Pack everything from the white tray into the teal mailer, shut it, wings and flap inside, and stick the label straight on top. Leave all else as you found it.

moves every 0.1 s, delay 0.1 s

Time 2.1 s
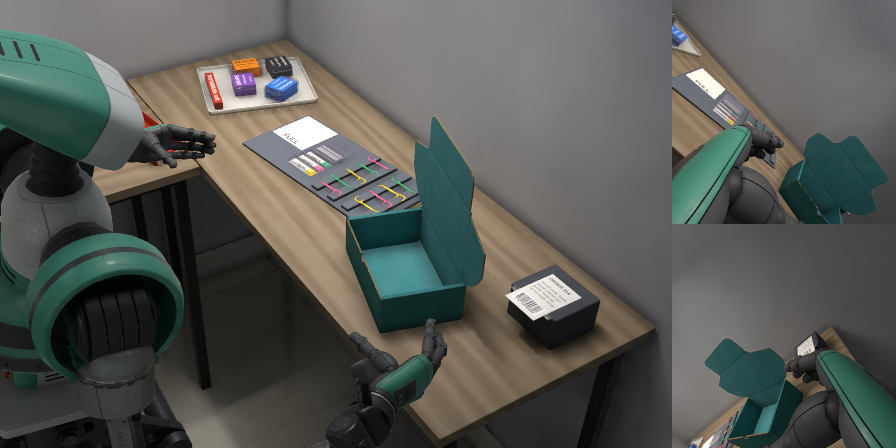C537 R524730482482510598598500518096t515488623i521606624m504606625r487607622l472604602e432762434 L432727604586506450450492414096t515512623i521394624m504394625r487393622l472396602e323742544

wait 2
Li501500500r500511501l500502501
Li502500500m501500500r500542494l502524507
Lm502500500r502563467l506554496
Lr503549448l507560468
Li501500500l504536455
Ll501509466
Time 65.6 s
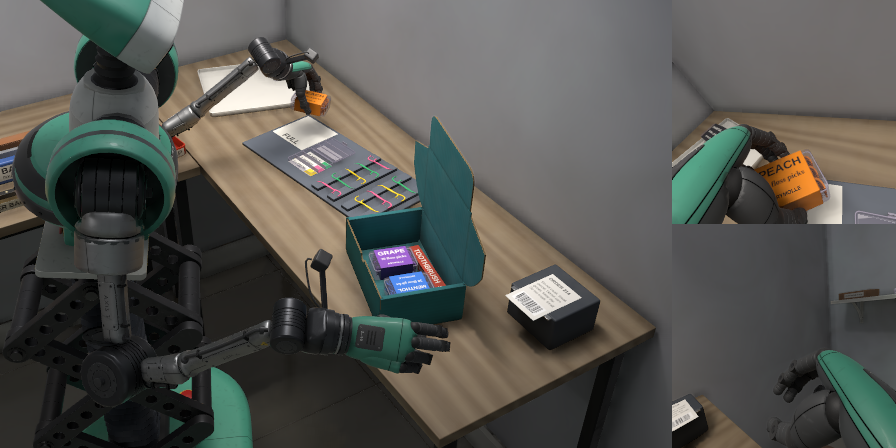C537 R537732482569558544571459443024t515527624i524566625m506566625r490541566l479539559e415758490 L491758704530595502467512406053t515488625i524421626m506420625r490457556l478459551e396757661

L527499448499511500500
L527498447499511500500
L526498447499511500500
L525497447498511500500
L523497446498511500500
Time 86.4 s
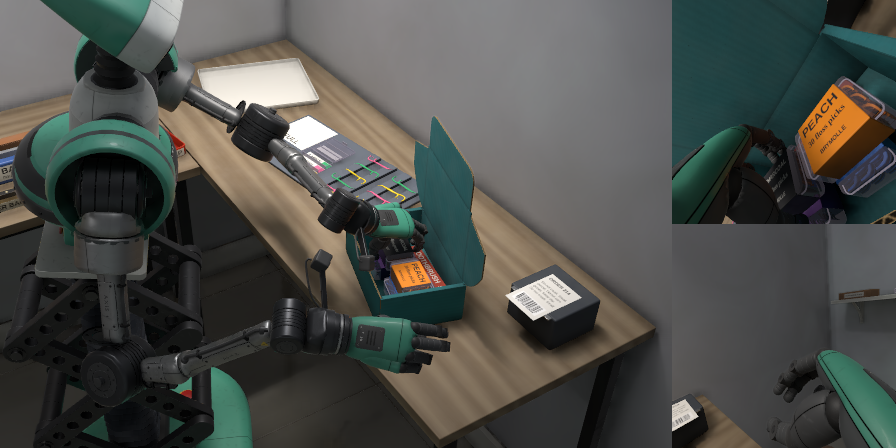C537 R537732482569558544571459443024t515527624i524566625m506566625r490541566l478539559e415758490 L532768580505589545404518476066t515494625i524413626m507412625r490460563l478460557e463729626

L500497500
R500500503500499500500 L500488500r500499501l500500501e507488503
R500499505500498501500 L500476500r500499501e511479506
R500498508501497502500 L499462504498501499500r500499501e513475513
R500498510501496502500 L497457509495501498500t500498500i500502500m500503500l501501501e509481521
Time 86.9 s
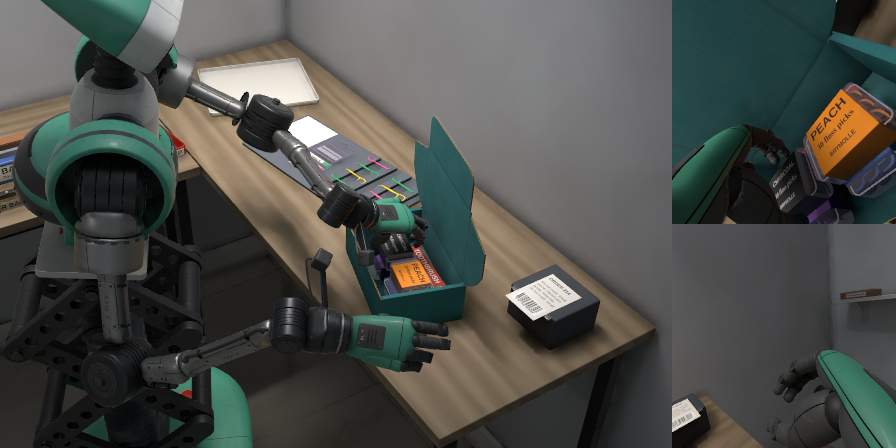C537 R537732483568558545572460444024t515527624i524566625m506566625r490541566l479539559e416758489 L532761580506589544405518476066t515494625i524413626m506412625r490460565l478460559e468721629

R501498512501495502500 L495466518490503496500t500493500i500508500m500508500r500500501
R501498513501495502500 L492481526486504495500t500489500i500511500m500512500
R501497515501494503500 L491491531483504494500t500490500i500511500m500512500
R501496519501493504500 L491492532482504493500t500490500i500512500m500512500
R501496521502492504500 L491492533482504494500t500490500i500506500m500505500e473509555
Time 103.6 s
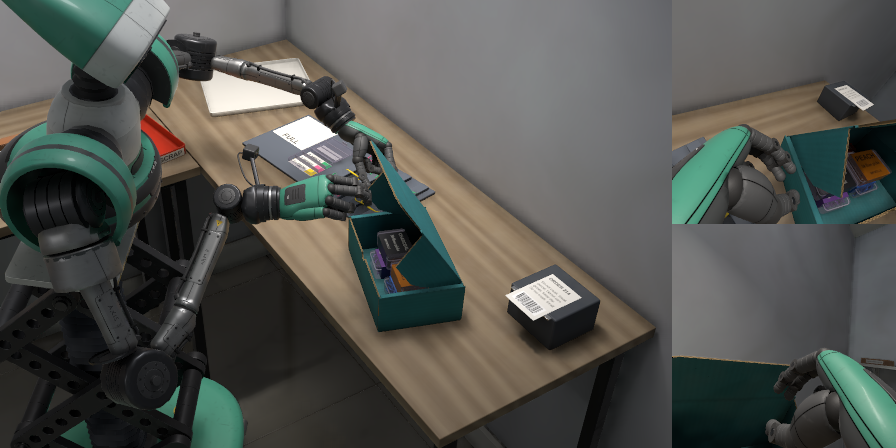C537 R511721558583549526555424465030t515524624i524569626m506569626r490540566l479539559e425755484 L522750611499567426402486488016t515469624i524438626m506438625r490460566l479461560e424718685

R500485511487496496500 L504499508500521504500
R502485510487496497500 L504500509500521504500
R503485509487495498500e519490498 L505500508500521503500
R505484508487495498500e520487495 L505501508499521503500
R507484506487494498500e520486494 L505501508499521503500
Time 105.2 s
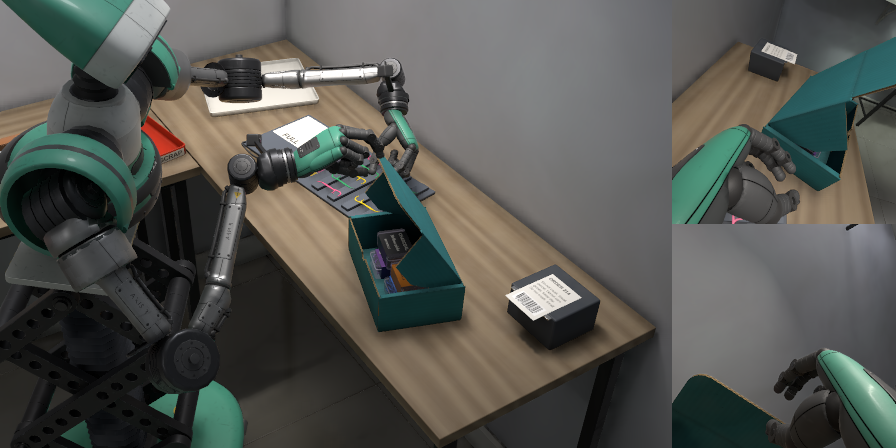C537 R516706565584551518550414511030t515524624i524569626m506569626r490540566l479539559e443744481 L525750620446564446419475553016t515469624i524437626m506438625r490460566l479461560e449722668

Lt548460476i503439485m500438497r497477547l496493528
Lt533448462i501441474m499428484r492425547l488460544
Lt502447457m498441474r493397510l476427524
Lt490467472i499485488l483429497
Lt489487490i500492492m499488489l496461485
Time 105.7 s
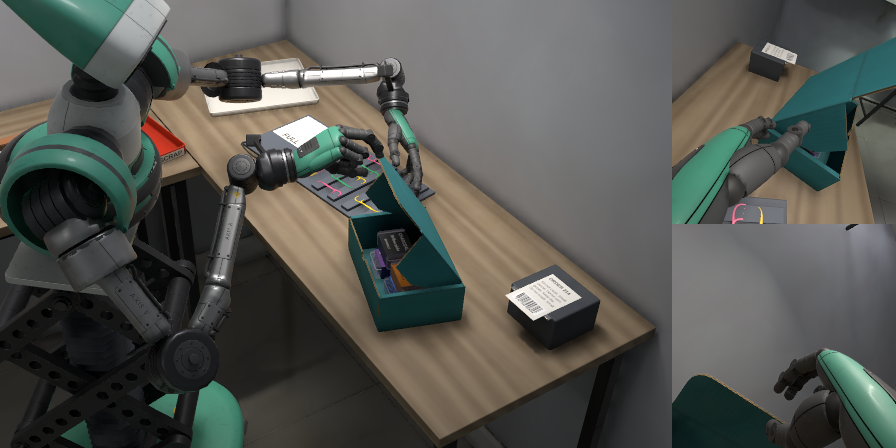C537 R516706565584551518550414511030t515524624i524569626m506569626r490540566l479539559e443744481 L525750620446564446419475553030t566404578i527363603m505355610r483372612l460405603e449722668

Lt493496499m500495494r500492492l502488491
L500500498l502493493
R501500500 L503501491
R502501500 L506502480
R502502500500500499500 L511502467t501500500
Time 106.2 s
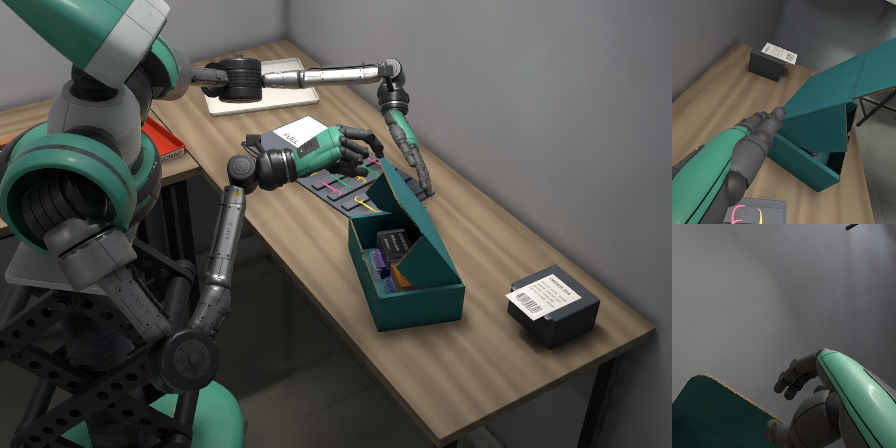C537 R516707565584551518550414511030t515524624i524569626m506569626r490540566l479539559e443744481 L526751616446564445419476553029t556396574i527357597m505347602r482356598l460377585e451722666

R503503501 L514502457500500501500
R503503501501499499500 L515503452
R503503501501499499500 L515503451t499500500
R503503500500500498500 L515504451500499500500
R503503501500500498500 L516503451t498499500
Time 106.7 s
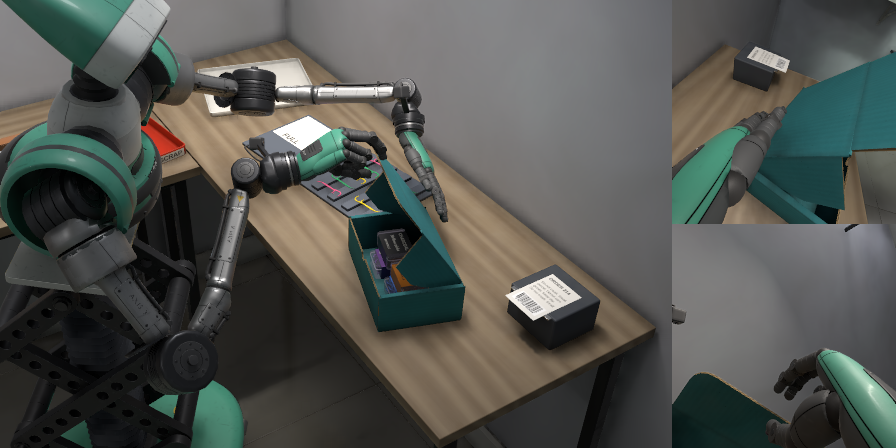C537 R518708566585550519549413511030t515524624i524569626m506569626r490540566l479539559e442744481 L533752596445563446419475553030t558397574i527357597m505347602r482356598l460377585e460724652

R504504501 L514504455
R505505501 L510503461
R507509501500500499500 L503505473t499500500
R509513503 L495507485
R510515503 L491508493e495505506
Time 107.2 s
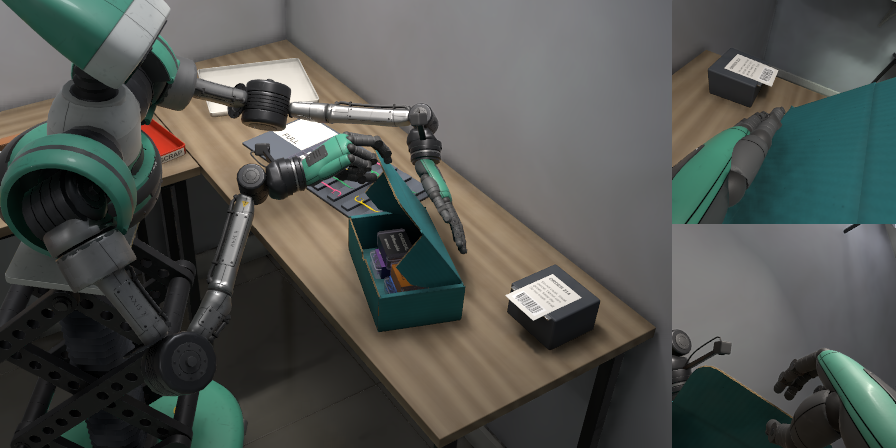C537 R521711566586548519547412511030t515524624i524569626m506569626r490540566l479539559e440745481 L538755577445564446419475552029t555396574i527357597m505347602r482356598l460377585e465724641

R509514503 L491507496e495505507
R506509501 L495504498
hold
hold
Rt500503500i500496500m500497500
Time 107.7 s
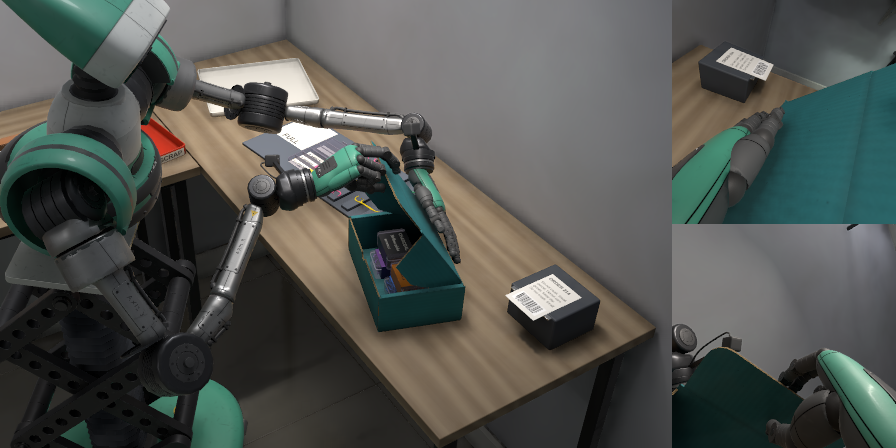C537 R524716567586548519547412511030t515524624i524569626m506569626r490540566l479539559e440746481 L536757575446564445418475552029t555396574i527357597m505347602r482356598l460377585e463725643

Rt500506500i500494500m500494500
Ri500494500
Rt500505500i500494500m500494500
Rt500504500i500494500m500494500
Rt500504500i500494500m500494500
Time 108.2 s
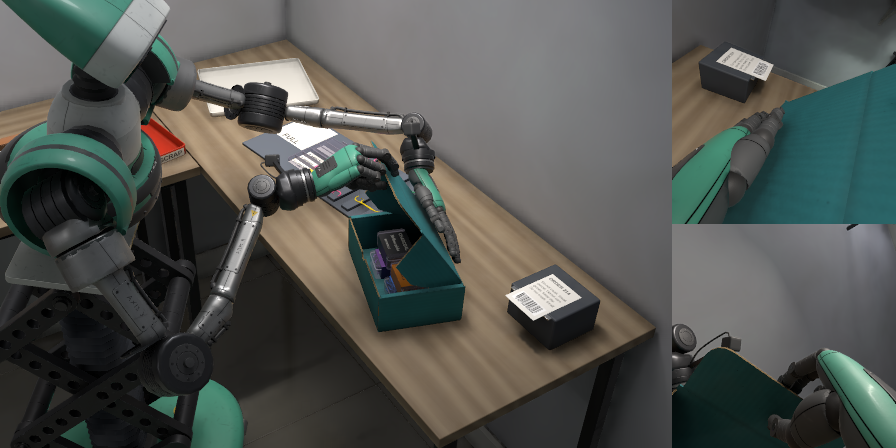C537 R524716567586548519547412511015t515531624i524561626m506562626r490540566l479539559e440746481 L536757575446564445418475552029t555396574i527357597m505347602r482356598l460377585e463725643

Rt500505500i500495500m500494500
Rt500505500i499500500m500494500
Rt500505500i499501499m500494499
Rt500505500m500499499
hold
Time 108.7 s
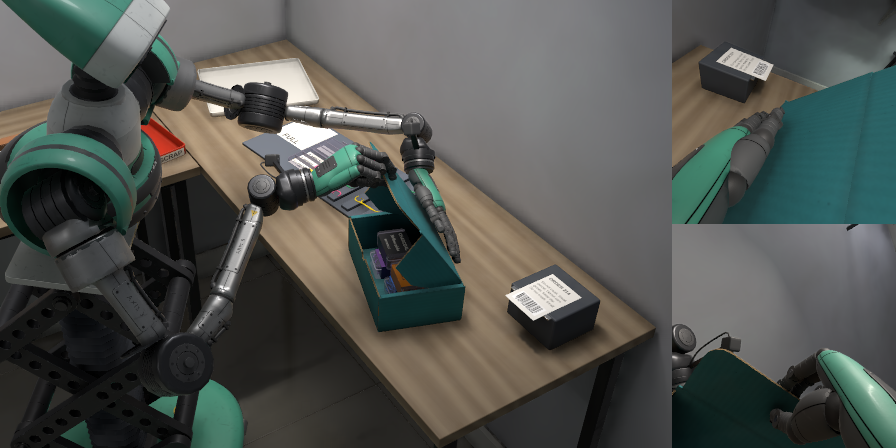C537 R524716567586548519547412511003t515537625i523558625m506554626r490540566l479539559e440746481 L536757575446564445418475552029t555396574i527357597m505347602r482356598l460377585e463725643

Rt501507497i500495499m500495498
Rt501513495i499492498m500490496r500500497l500500498
Rt502518492i498490497m499487494
Rr500500497l501500497
R499500500t502518492r500500497
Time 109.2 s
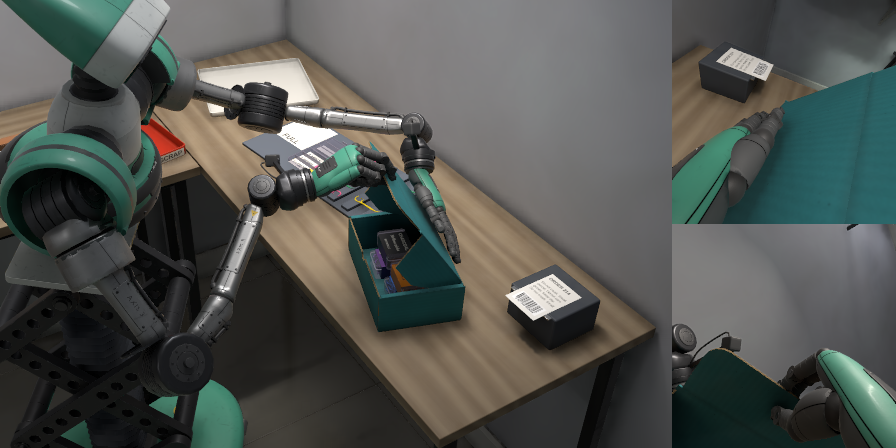C537 R524716567586548519547412511000t515540624i523554625m506553626r490540563l479539557e440746481 L536757575446564445418475552029t555396574i527357597m505347602r482356598l460377585e463725643

R498501500501500496500t502518493r500500497l501501498 L498500500
R496503499503501492500r500500497l500500498e491505498 L497500500
R494506498504501486500 L496501501501500499500
R492508498504501483500r500501497l500500498 L495501501501500498500
R491511498504500481500 L496501501
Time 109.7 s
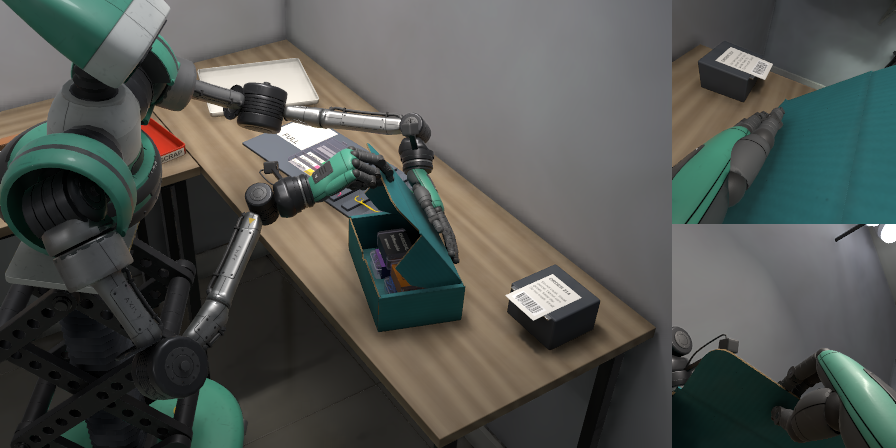C537 R523717566591535520535406507000t515540624i523554625m505553626r490540559l479539554e434749481 L535758575446564446418475552029t555396574i527357597m505347602r482356598l460377585e462726645

R492511498505500480500 L497500500500500499500
R493512498504500480500r499501498l500501499
R494512499504500480500 Lm500501502
R496512499504500480500 Lm500501502
R497512499505500480500i499490496r500502499l500501499 L499500500m500501501
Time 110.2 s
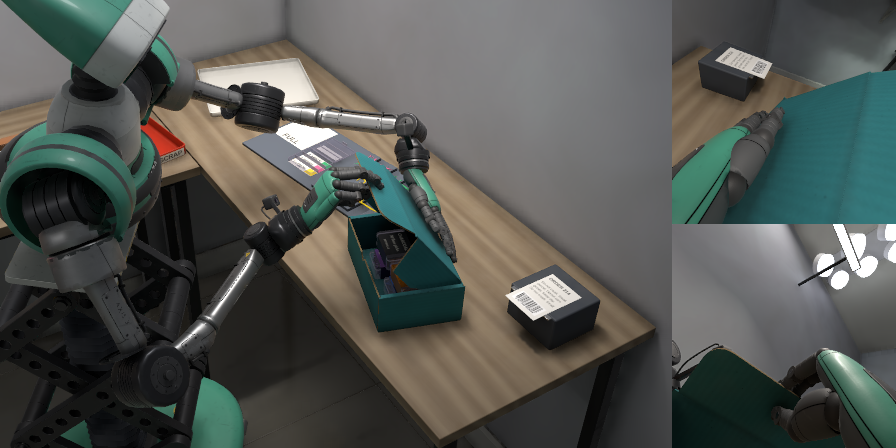C537 R519722566598502521502400500000t515540624i523556625m505554626r490542556l478540552e430751481 L534758575447565446418476552030t555396574i527356596m504346602r482356598l460377585e462726646

R497514499504500481500 Li500501502m500500501
R496515500504500482500 L499501500500500499500
R497515500503501485500 Li500501501
R499516500502501490500 Li500504504m501500500
R500516500501500495500 Li500502501m500501501
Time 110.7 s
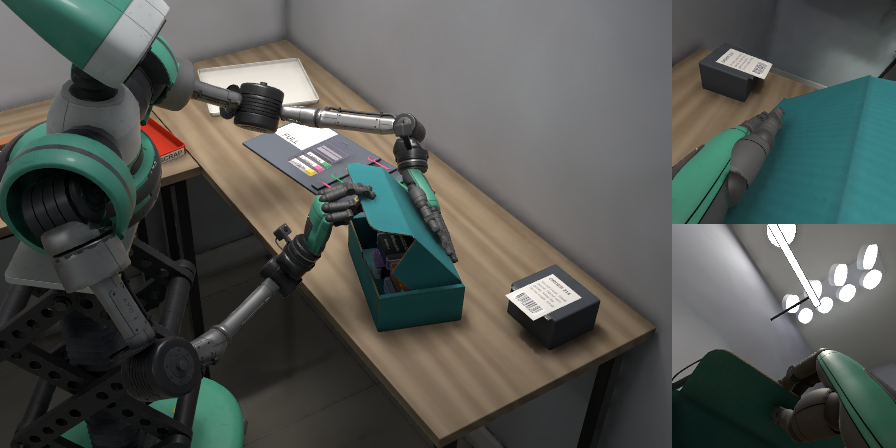C537 R516727565594473521474404494000t515541624i524555625m505554626r490543556l478541551e434752486 L533758575448566445417478551030t555396574i526357597m504345601r482356598l460377585e461727646

R502516500 Li500501500
R503516500500501502500 Li501500499m500501501
R504516500499501505500 L499502499501501500500i501500499m500500499
R505516500499501506500 Li501500498m501500500
R505515500499500506500 L498501500i501500498m500501501
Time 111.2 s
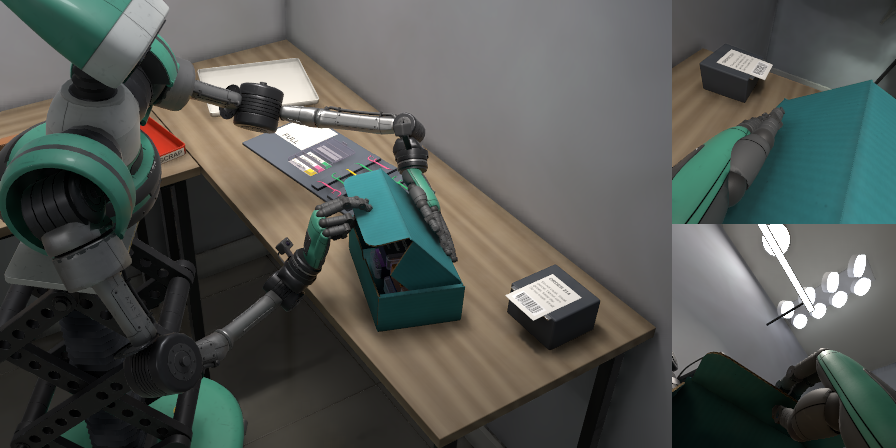C537 R515735565594473521474404494000t515541624i524554624m505554625r490543556l478541551e433753487 L533758575449566446417478551029t555396574i527357598m504346601r482356598l460377585e461727646

R505510500 L498501500500501500500i501500498
R504505500 Li501500498
Li501500497
Ri498494498 Li501499496
R503502500499501502500t502514494i498495498m500492496 Lm501502502
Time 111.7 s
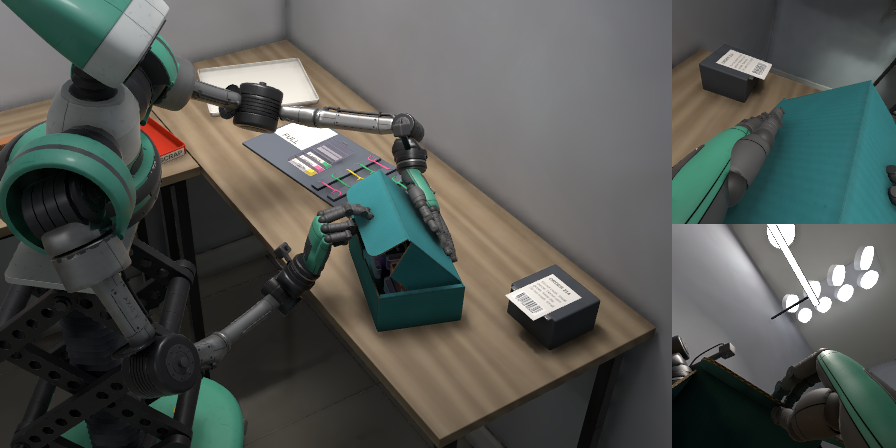C537 R516738565595476521477403494000t515540624i524553624m505554625r490543556l478541551e433753487 L533758575449567446417478552030t555396574i527356596m504345600r482356598l460377585e461727647

R503503500499501504500t501505499i500498500m500497499 L500502500i500500499m501503503
R503505501499500506500t500499500i501500500m500501500 L500502500500501500500i500501502
R504507501499500508500t500499500i501501500m500501500 L499502500500501499500
R505508500498500509500t500501499i500499499m500499499 L499503499i499501503m501503504
R504509500498501510500t500501499i499499499m500498499 L498504499501501498500i499501502l500500501
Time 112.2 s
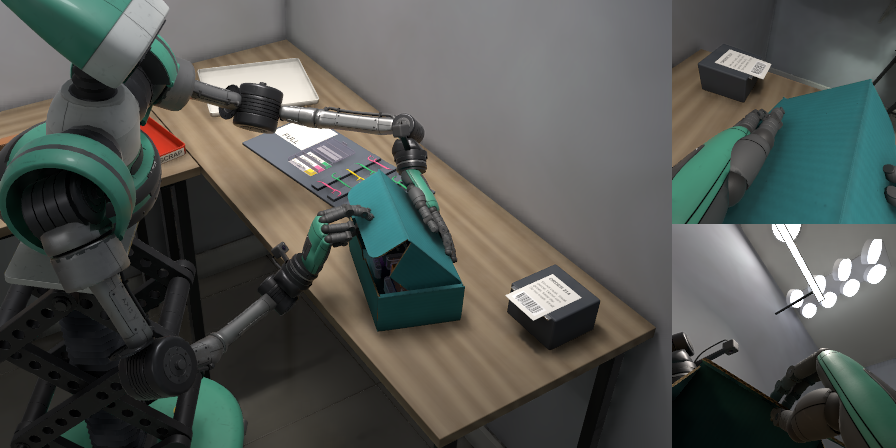C537 R516740566596484522484401496004t514537625i525556625m505557626r490543556l478541551e431753486 L533759575449567446417479552030t555396574i527356595m504345600r482355597l460377585e460727647

R503509500497501512500t500498499i499502499m499500499 L498504499501501497500i499502504
R502510500497500513500t500491500i500509500m500507499r500499502l501498502 L498505499501501496500i500501502m501504505
R502510499497500514500t501490500i500512500m500508499r500498506l501498505 L498506499501501495500l500501501
R501509498497500515500t501492500i499511500m501506499r500499504l501498505 L497506499502500495500i500500499l501501502
R500508499497500515500t501498500i499507500m501501499r500497504l500500502 L496506499502500495500i499500500
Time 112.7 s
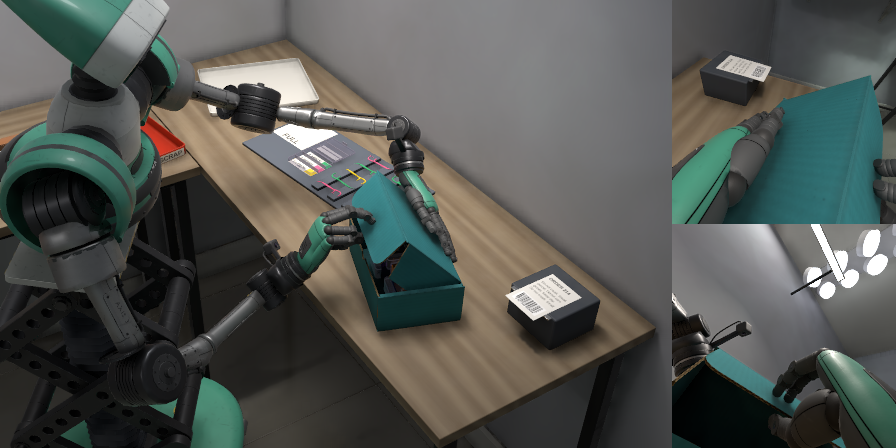C537 R516745566598503522503400500027t515527624i524568625m505570626r490541560l479539555e426754482 L533760576455572448416485552029t555396574i527356597m504347602r482355597l460377585e458729649

R500508499497500516500t500496500i500506500m501503499r500498504l500500502 L496506499501500496500i499501501l500501501
R500508499496500517500i500501501 L497506499501501496500l500500499
R499508499496500517500 L498506499501501496500
R498508499496500517500t500495500i500501500m500501499r500500502l500500502 L498506499502500496500l500501500
R498508499497500515500t500495500i500502500 L498506499502500496500l500500501
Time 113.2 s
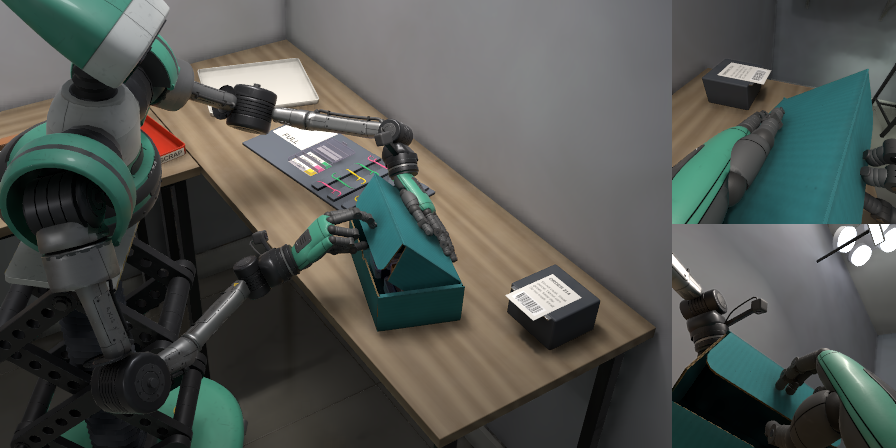C537 R515749565593530521529405506038t515522624i523575626m507576625r490539564l478539558e420755479 L533762575462577449415492552030t555396574i527356596m504346602r482355597l460377584e456731651

R498508499497500514500m500501500r500501501 L498506499502501495500i499502503
R499508499497500512500m500499501r500501501 L498506499502501495500
R499507499497500510500i500497499 L498506499501501496500l500502502
R500505500498500507500 L498505499i499501501m501503503l500503503
Ll500502501
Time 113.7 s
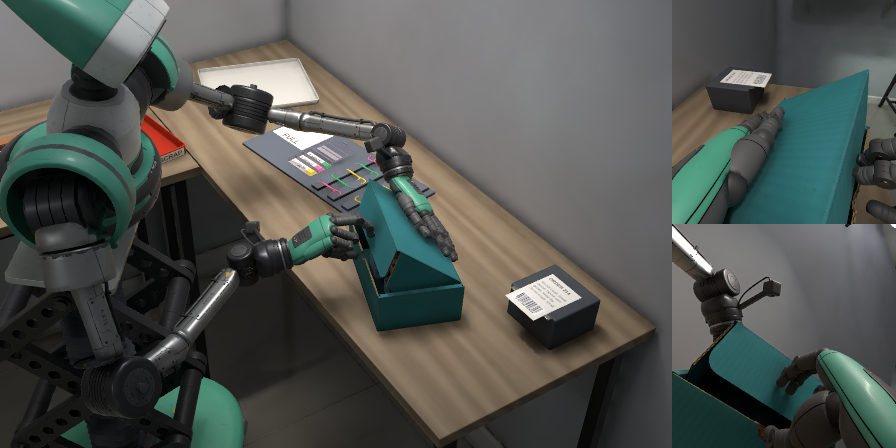C537 R513753565585548519547412510043t515518624i523577625m507576625r490540566l478539559e418755478 L533764575469581450415499552030t555396574i527356596m504347602r482355597l460377586e454732653

Ri500498500 L498503499501500501500i499501501l500499499
Lt499500500i499502502
hold
R501501500m499501501 Lt501500500i499503503l500500499
R501505500499501503500i501500501 L498506500502501497500t502501500l500501500
R500510501499501505500 L498510500503500493500i499503504
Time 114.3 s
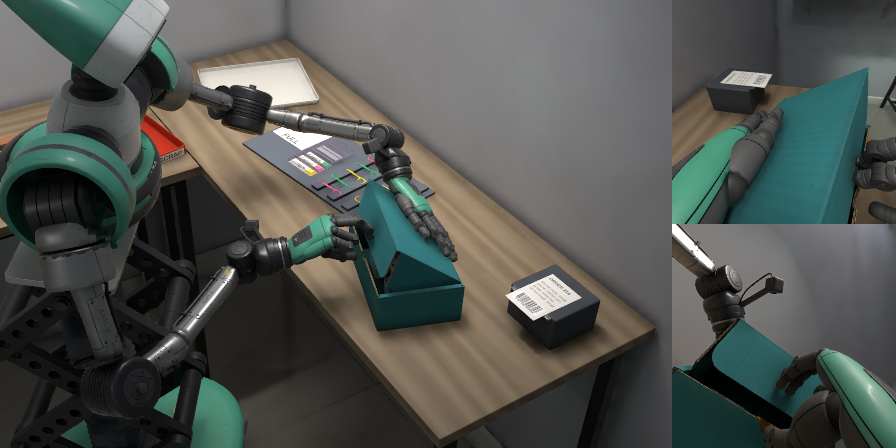C537 R513753565585550519549413511042t515518624i524574625m506576625r490540566l478539559e418755479 L533764575470582451414500552030t555396574i527356596m504347602r482355597l460377585e454732653

R498514500499501507500i500501500e501500500 L499513500504500489500t499500501
R496514500499501507500 L500515500504500486500t502501501i498504504
R495512499i500502500m501500500 L501516500504500484500l500500501
R494509499499500502500 L501516501505500484500t499499500i498504504e490505508
R496505498 L501514501504500487500t499499500
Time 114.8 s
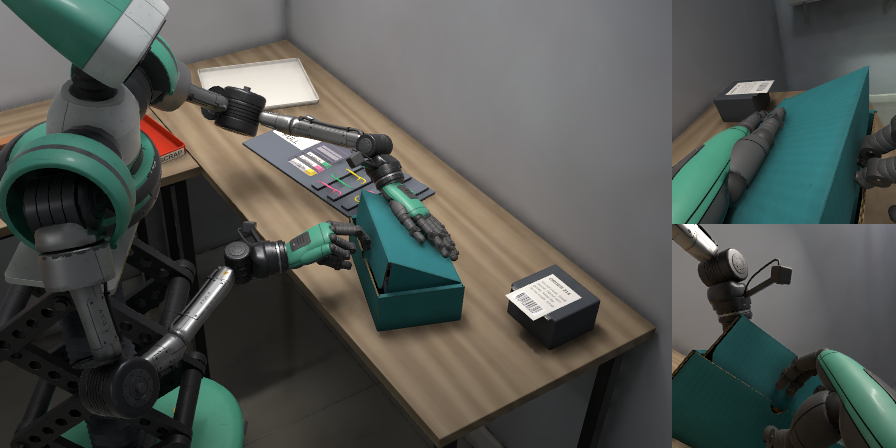C537 R510760565580557517556418511041t515518624i524574625m506575625r490540566l478539559e417755478 L534769576491589456417518552030t557397575i527356596m505347603r482355597l460377585e449735657

R499502499i500504501 L501511501503500491500t498499500i497504505
R500501500i500501500 Lm500502502
Lt498499500l500500499
Lt500500499
hold
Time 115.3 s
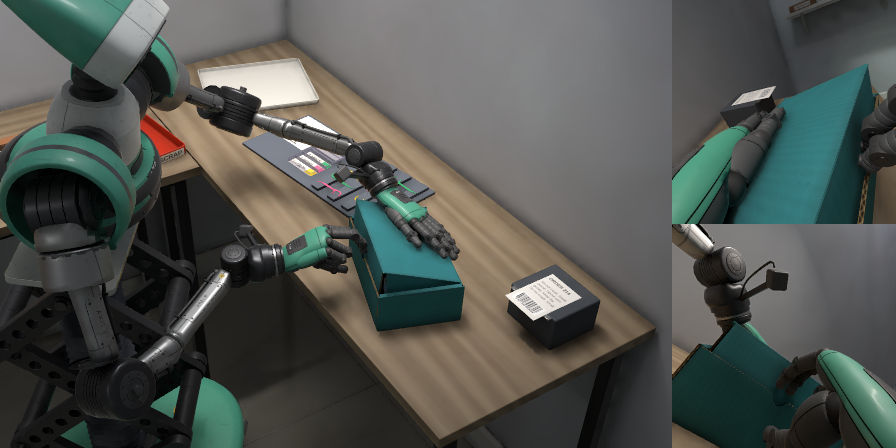C537 R509761564580557517556418511043t515518624i524576625m507576625r490540566l478539559e416755478 L535771576501591458419526553029t556396575i527356597m504348603r482355597l460378585e447736658

R499499500t500503500i500498500m500497500 L500504500t499500500m500501501
R491495498t500505500i500495500m500495500 L499495500t499499500
R484491494t500505500m500495500 L497484500501500501500t501500500l500500501
R486490480500499500500t500505500i500495500m500495500 L487474503504500500500
R494492466501497500500t500504500i500496500m500496500 L475470505506499499500i501499499m500498499
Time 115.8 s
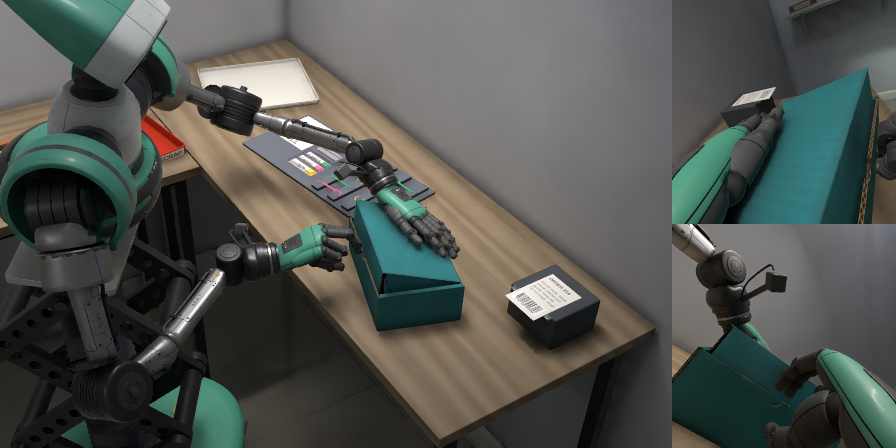C537 R505758563580558517556418512033t515522624i524571625m507571625r490540566l478539559e413754474 L534767576501591459419525554026t555396574i525360600m504349604r482355597l460377585e447734660

R504495454501495501500t500503499i500499500m500498499r500500499e493468454 L463474507508499498500i502497497m500498498
R511498448501495501500t501510498i500496499m500495498r500500498l501500499e495461453 L456479508508499498500i502497497
R515499445501495501500t500502500i500499500m500499500r499500500l501500500e494458456 L452482508509499498500i501498498l500500499
R514500448501495501500t501506499i500496500m500497500r500500499l500500499e492460464 L453484508509498497500m500501500
R511500460t500496501i500501501m500502501r500500501l500500501e494469475 L461494506508499497500i500500499m500501500
